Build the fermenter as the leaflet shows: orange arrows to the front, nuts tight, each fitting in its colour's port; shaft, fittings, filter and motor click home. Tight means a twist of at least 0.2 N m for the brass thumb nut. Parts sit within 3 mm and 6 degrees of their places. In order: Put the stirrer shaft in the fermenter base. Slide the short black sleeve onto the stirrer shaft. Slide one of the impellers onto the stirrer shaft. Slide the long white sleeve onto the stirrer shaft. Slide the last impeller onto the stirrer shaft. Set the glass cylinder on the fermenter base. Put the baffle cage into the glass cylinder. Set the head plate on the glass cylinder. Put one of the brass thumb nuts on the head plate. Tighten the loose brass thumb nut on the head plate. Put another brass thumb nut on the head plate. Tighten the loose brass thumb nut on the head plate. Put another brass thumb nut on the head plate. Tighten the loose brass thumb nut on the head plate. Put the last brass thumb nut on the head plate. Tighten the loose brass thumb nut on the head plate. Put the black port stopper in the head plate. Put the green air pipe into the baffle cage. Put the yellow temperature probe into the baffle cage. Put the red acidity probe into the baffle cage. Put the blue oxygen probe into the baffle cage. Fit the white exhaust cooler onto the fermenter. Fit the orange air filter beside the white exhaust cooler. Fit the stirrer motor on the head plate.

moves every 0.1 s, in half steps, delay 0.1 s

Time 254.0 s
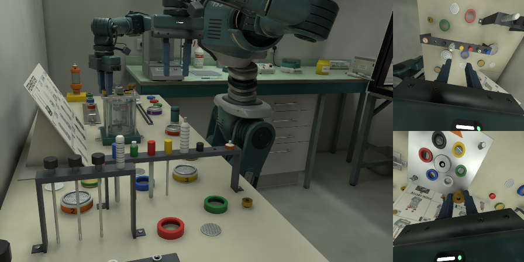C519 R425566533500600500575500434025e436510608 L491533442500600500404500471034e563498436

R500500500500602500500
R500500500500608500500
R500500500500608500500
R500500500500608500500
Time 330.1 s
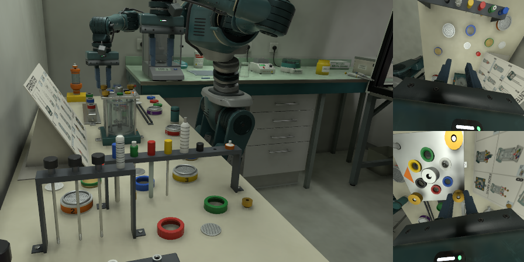C519 R417565557500600500404500471025e427507631 L479533479500600500404500471034e550497473

R498500499500608500500
R498500499500608500500
R498500499500608500500
R498500499500608500500e501510503
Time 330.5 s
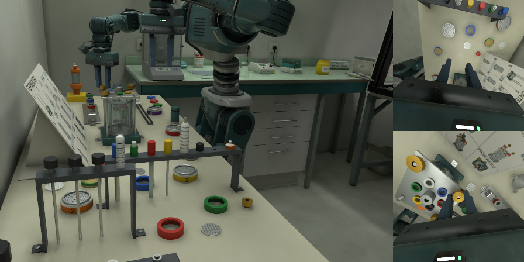C519 R417565557500600500412500547025e427508631 L479533479500600500404500471034e550497473

R498500499500608500500
R498500499500608500500
R498500499502608501500
R498500499503608499500
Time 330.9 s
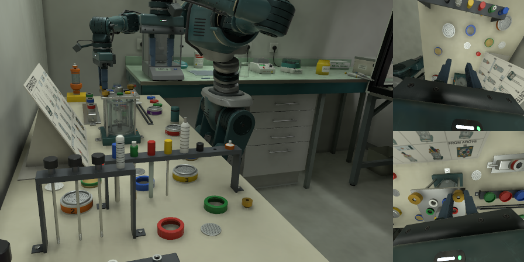C519 R417565557500600500471500596025e427509631 L479533479500600500404500471034e550498473

R498500499500608500500
R498500499502608501500
R498500499502608501500
R500500500500610500500
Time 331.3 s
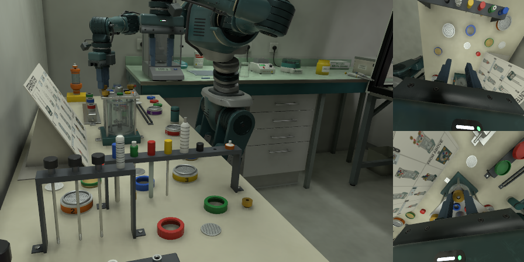C519 R417565557500600500545500589026e427510631 L479533479500600500404500471034e550498473

R501500498500604500500
R498500499500568500500
hold
R498500499500506500500
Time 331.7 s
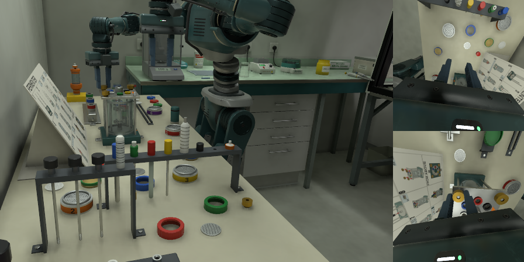C519 R417565557500600500582500558026e427511631 L479533479500600500404500471034e550498473

hold
R498500499500504500510
R498500499500502500509
R500500500
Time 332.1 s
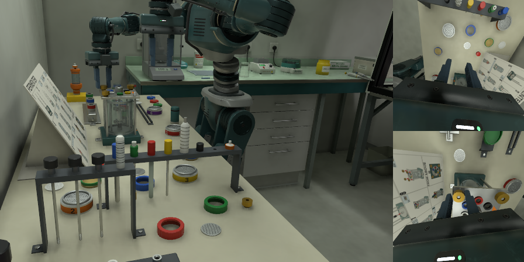C519 R417565557500600500582500557034e427511631 L479533479500600500404500471034e550498473

hold
hold
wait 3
R500482504 L511508493500482500516
R500466512500496500500 L522518485500464500500
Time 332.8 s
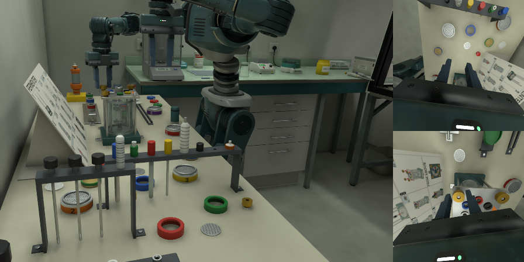C519 R417565557500600500582500557034e427510631 L479533479500600500405500470034e551498473

R499464537500492500500 L533528475500446500500
R498472566500488500500 L539532472500436500500
R494476589500486500500 L539534472499432502500
R494476601501482498500 L539534472499432502500
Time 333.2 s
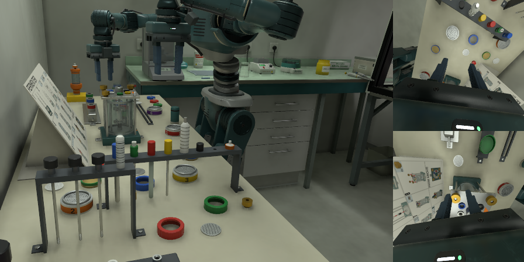C519 R416558567500600500578500562034e423508644 L486539474500600501425501434050e560500475

R495476604501482498500 L540534470500432500500
R495476604501482498500 L540534470500432500500
R494476605501482498500 L540534470500432500500
R496476606501482498500 L540534470499432502500e536508518
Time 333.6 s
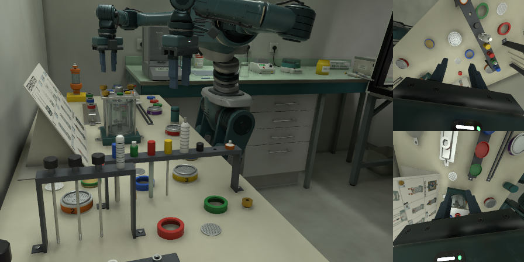C519 R415553589500600500570500572034e422506666 L495546468500600500466500406050e569501479

R496476606500482500500 L540534470499432502500
R495476604500482500500 L540534470500432500500
R495476604500482500500 L540534470500432500500
R492476604501482498500 L540536470500432500500
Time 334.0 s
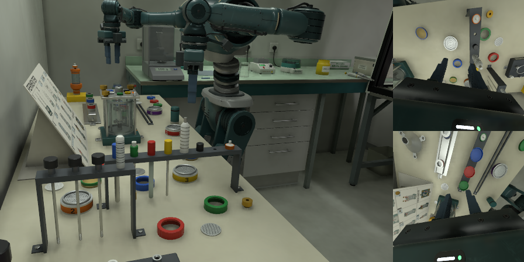C519 R414548611500600499559501580034e428504687 L504554461500600501516501401050e576501482

R494476605503482499500 L540534470500432500500
R494476605502482501500 L540534470500432500500
R495478604500482500500 L540534470498432499500
R495476604501482498500 L540534470498432499500
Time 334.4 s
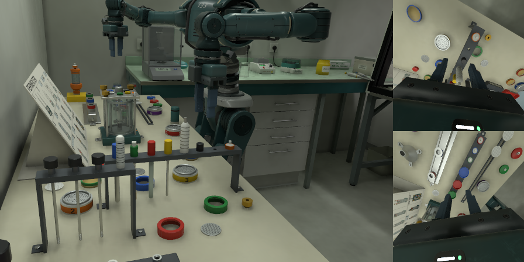C519 R413543634499600500548500588034e438502705 L512561455500600501561501421050e581500485

R495476604501482498500 L540534470499432502500
R492476604500482500500 L539534469499432502500
R494476605500482500500 L540534470500434500500
R494478601500482500500e564484549 L540534470500434500500e512528512
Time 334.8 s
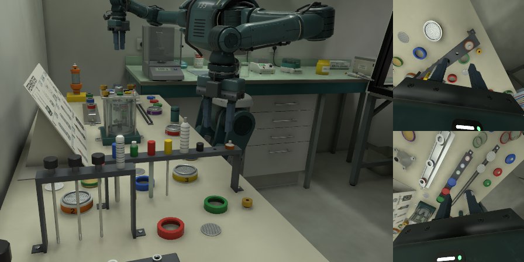C519 R412538656500600500536500593034e452501719 L521568449500600500592500460050e583499487

R494480589502484501500e557488538 L540536470500432500500e514532513
R495482576502488501500 L538538471500432500500e508516507
R495488560500490500500 L540542470498432499500e502500501
R496492542500492500500 L538546471498432499500e498502499
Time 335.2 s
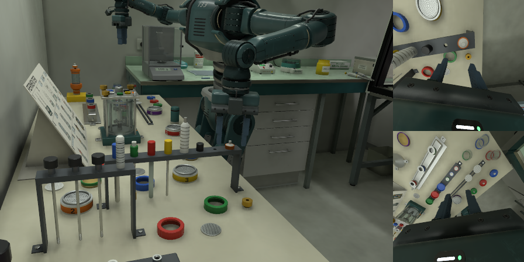C519 R411534674500600500526500597034e462499726 L530577443500600500600500509050e585503489

R500494521 L538558471500434500500e495506497
L535568472500440500500e490508494
R500500500 L524576482500460500500
L511576493500482500500
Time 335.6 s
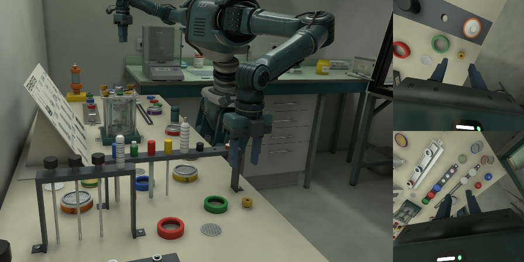C519 R411532678500600500523500597034e464498727 L538590437500600500585500552050e583505487

L503560499500494500500
L500542500
L500522500
hold
